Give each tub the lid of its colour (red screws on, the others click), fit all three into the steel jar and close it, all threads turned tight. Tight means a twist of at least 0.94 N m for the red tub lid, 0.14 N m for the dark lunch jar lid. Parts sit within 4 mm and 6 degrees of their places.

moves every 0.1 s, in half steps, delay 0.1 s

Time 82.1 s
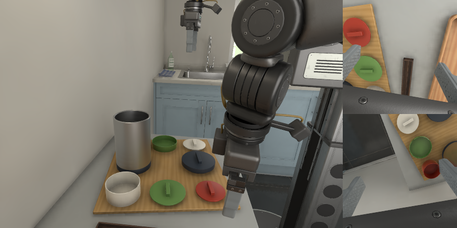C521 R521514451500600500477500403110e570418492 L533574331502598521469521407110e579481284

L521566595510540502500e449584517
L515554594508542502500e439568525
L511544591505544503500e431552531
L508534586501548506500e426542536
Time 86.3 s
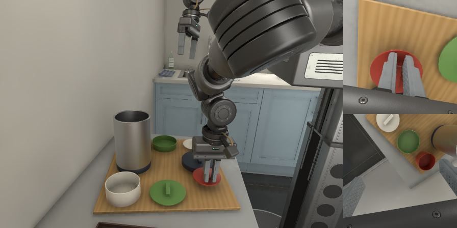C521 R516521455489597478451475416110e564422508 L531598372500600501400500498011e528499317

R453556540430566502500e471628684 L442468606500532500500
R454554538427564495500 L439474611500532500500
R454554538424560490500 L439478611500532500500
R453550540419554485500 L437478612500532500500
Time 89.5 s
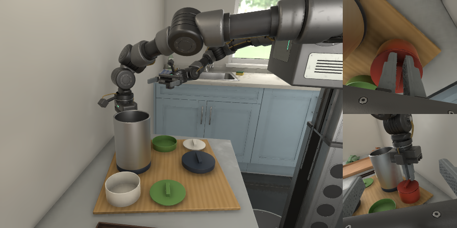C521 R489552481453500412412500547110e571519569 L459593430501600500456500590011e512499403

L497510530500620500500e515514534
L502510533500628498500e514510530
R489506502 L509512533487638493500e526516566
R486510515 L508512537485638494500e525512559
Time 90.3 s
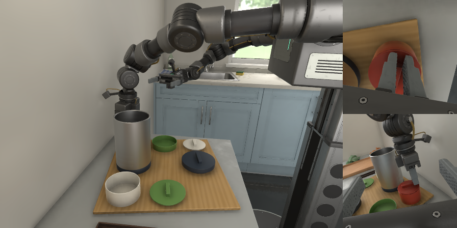C521 R489552481453500412412500547110e571519569 L460593437495600506533496594011e512497403

R498502501 L505500497
L508500494499498487519
hold
hold
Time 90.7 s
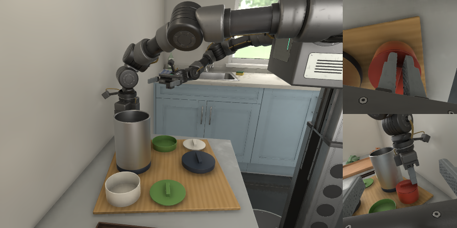C521 R489552481453500412412500547110e571519569 L460592437496600505533496594013e511496402

hold
L503502495498498491500
L516502492496498489500
R498502501 L530502486493498486500e503504505
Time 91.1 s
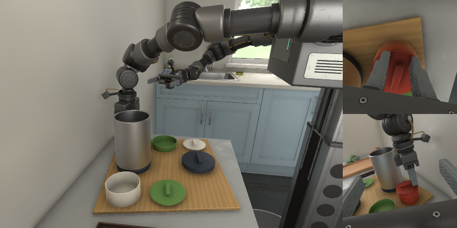C521 R489552480453500412412500547110e571519568 L460593436496600504533497594030e511496402

R500502502 L539500484491500486500e501506502
L538496486493500488500e500506500
R504498501 L529496492
L513498497
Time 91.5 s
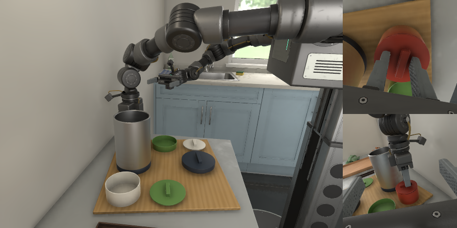C521 R489552481453500412412500547110e571519569 L467593433504600500533499595030e511497402

hold
hold
hold
hold
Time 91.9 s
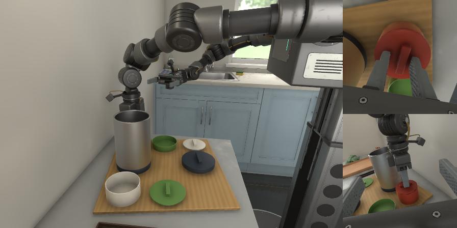C521 R489553481453500412412500547110e571518569 L467593433505600499533499595030e511497401

L502498499
hold
hold
hold
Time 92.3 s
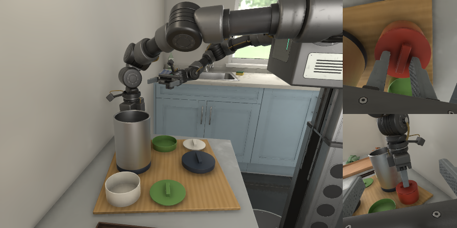C521 R489552481453500412412500547110e571518569 L468593433505600499533499595030e511496401

L501504504499502504500
L502506509500502510470
hold
hold
hold
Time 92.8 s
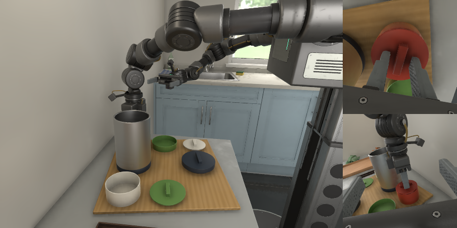C521 R489552481453500412412500547110e571518569 L468593434501600499533501594025e511496399

hold
hold
L502500500502506500500
L502502500502528500500
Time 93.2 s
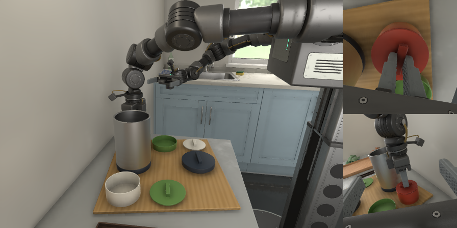C521 R489552481453500412412500547110e571518569 L468593434500600499534501594011e511496399

L500506500500554500500e502506500
L498506500500582500500
L498506501502600499500e500504500
L500506502502610499500e499506498
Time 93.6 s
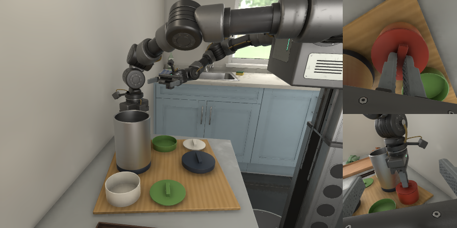C521 R489552481453500412412500547110e571519569 L468593434500600499568501573011e511496399

L500506502502612499500e500508498
L500506500502612499500e499504498
L500506500500610498500e502506500
L500506502500610498500e501506502
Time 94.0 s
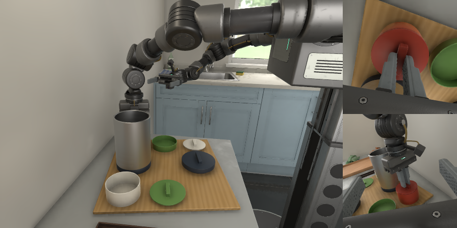C521 R489552481453500412412500547110e571518569 L468594434500600499600500507011e511496399

L500506502500608498500
L500506502502598499500
L500506502500578498500
L501506502500548498500
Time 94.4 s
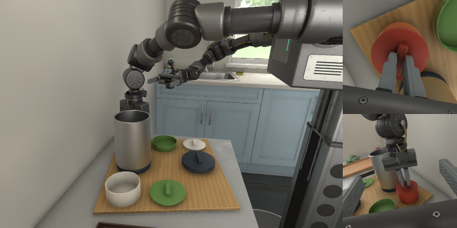C521 R489552481453500412412500547110e571519569 L468594434500600499582500442011e510494399

hold
hold
hold
R491500477 L501488502500486498500
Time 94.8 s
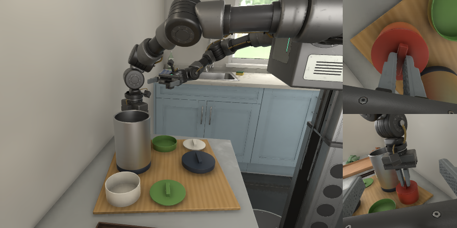C521 R489552481453500412412500547110e571519569 L468594434500600499572500431011e510493399

R484500455 L501470502500468498500
R477500431 L500456500500434500500
R476500420 L501458496500404500500
R473498414 L503460497500386502500
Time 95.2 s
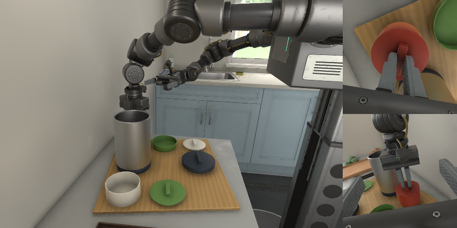C521 R486552471453500412412501547110e567520565 L468588435500600499590499456011e510490398

R471498413e455508436 L502462499500382500500
R473498415 L502462500500382500500
R474500420 L502462500500382500500
R479500433 L504464501498380500500e496488493
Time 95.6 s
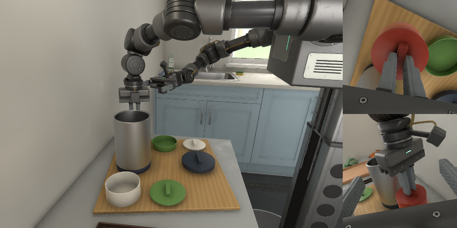C521 R480552454453500412412500547110e558522553 L468580434500600500594500535011e509489394

R485498449e479506460 L504462499498382500500e499474496
R494498474 L502462499498382500500e500466498
R498496491500500502500 L502460500500384502500e500462492
R502504500 L504464501500382502500e501466494
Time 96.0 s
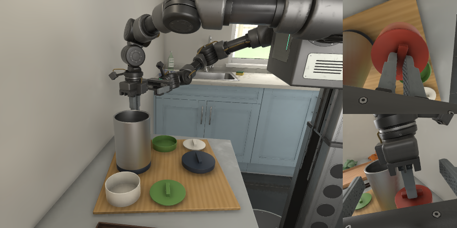C521 R477552445453500412412500547110e554523544 L469573434501600500539500592011e509485393

L502460500500382502500e501468494
L502462500500382500500e502472499
L504464499500382500500e503470497
L504464499500380500500e504468501
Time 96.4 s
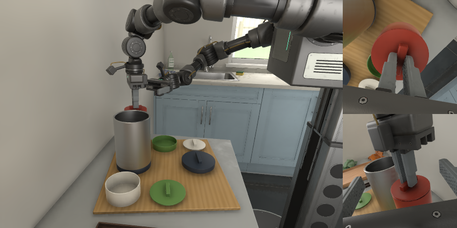C521 R477552445453499412412500547110e554524544 L469566434500600500461500592011e509479391

L504462499500382500500e504466499
L504462501500382500500e505466503
L504462501500382500500e506468501
L502462500500382500500e506470499
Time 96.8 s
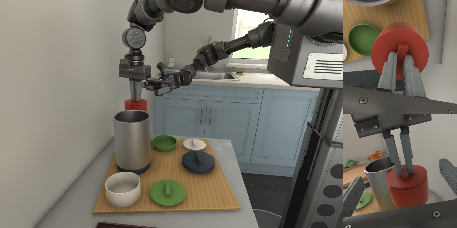C521 R477552446453500412412500547110e554524544 L470558434500600500406500535011e510472391

L502462499498382500500e507474497
L502462499500382500500e506472499
L504462501500382500500e506474499
L504462499500382500500e508468502
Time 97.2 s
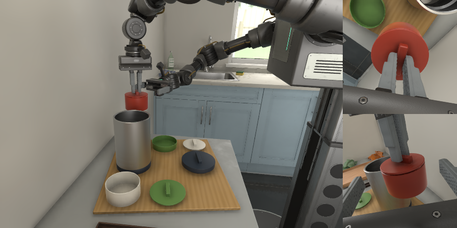C521 R477552446453500412412500547110e554524544 L470551434500600500410500457011e511467391

L504462499500384500500e507470504
L502468499500400500500e506478501
L502476500500424500500e502492500
L500486500500456500500e500498500
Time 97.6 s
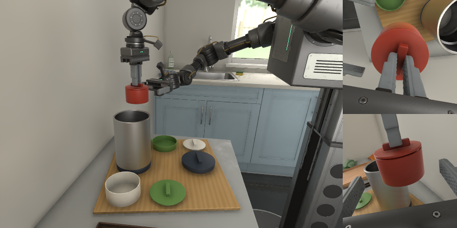C521 R477552446453499412412500547110e554524544 L471544434501600500462500407011e513461391

L500496500500482500500
hold
hold
hold
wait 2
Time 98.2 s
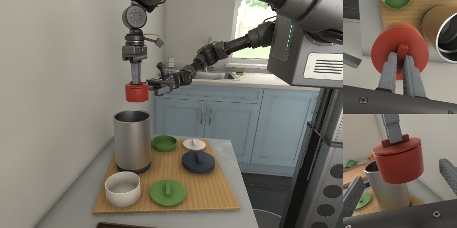C521 R477552446453500412412500547110e554524544 L471543434501600500475500403011e513461390

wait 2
R490500479500500500496
R479502460500500500492
R471502442
R469502441
R472500446
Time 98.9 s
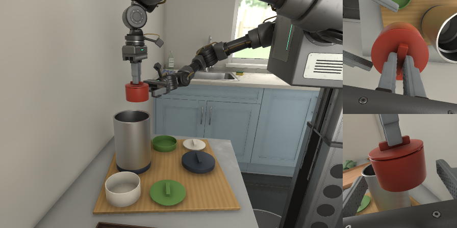C521 R474553439453499412412500547102e551525537 L471543434500600500475500403011e513461391

R477500458
R487500476
hold
hold
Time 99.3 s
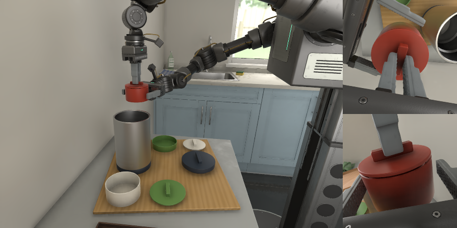C521 R469553430453499412412500547102e548527528 L471543434501600500475500403011e513461390

R502498500500500500470
hold
hold
hold
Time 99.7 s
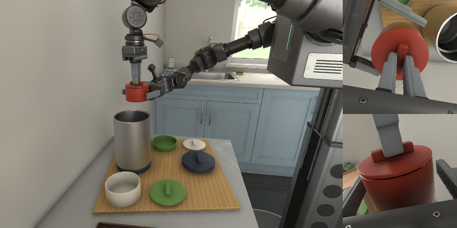C521 R469553430453500412412500547095e548526528 L471543434501600500475500403011e513461390

hold
R500500502
hold
hold
L500498498500530500500
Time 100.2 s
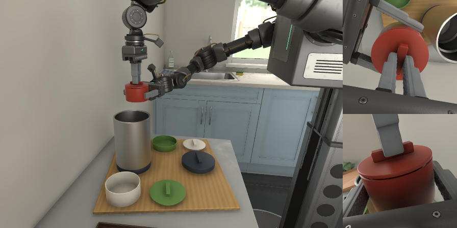C521 R469553430453500412412500547084e548526528 L471543434500600500475500403011e513461390

L500498498500562500500
L502498500498592500500
L502498500498610500500e512474509
L502500500500620502500
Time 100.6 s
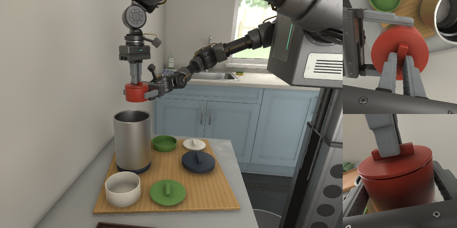C521 R469553430453499412412500547084e548526528 L471543434501600500435500424011e513460391

L502498499500622500500
L502498499498622501500e503494503
L502498499498624501500e498504500
L502500500500622500500
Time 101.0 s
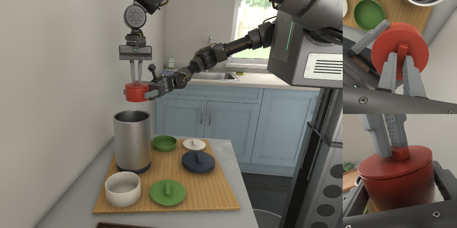C521 R469552430453499412412499547084e548527528 L471543434500600499400500497011e515456392

L502500500500622500500e500498498
L502500499500622502500e499500498
L504500499500622502500e499500498
R498500500501500496500 L502498499500622502500e500494498
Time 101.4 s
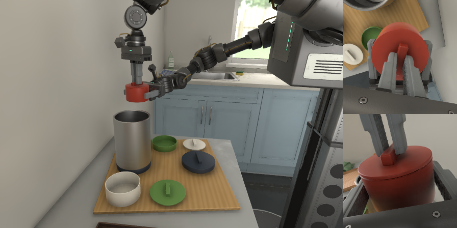C521 R469553430453499412412499547084e548527528 L471543434500600500430500572011e515456391

L502500499500622500500e500496498
R498500501 L502500499500622502500e499498494
L502500499500622502500e499500496
L500498498500622502500e501498496
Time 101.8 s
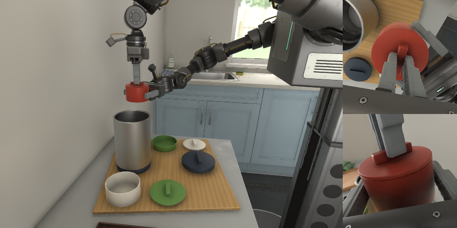C521 R469553430453499412412498547084e548527528 L471544434500600500507500600011e515456391

L500498498500622500500e500498498
L500500498500622502500e499500496
L500500498500620502500e497504493
L500500498502606500500
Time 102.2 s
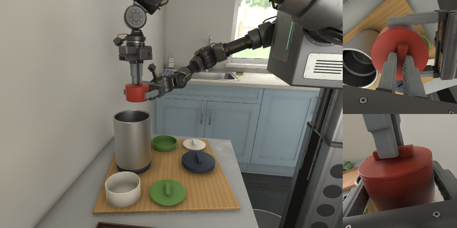C521 R469553430453500412412499547084e548526528 L471544434500600500578500562011e515456391

L500500498500588500500e501498496
L500498500500570500500
L502500500500556500500e500500500
L500498500500550500500e498506491
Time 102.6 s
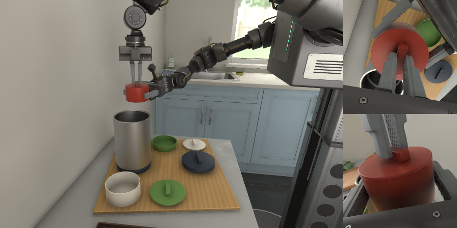C521 R469553430453500412412499547084e548526528 L471544434500600500600500510011e515456391

L500500498502548500500
L500500498502548500500
L500500498500548500500e501498496
L500498500500546502500
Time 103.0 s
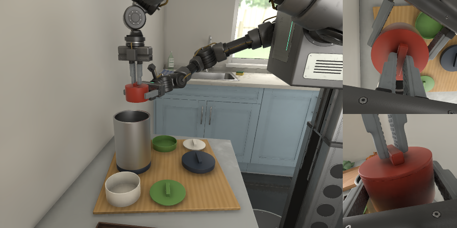C521 R469553430453500412412499547084e548526528 L471544434500600500597500476011e515456391

L502498500500546500500
L500498500500548500500
L500500498500550500500
L502500499500550500500
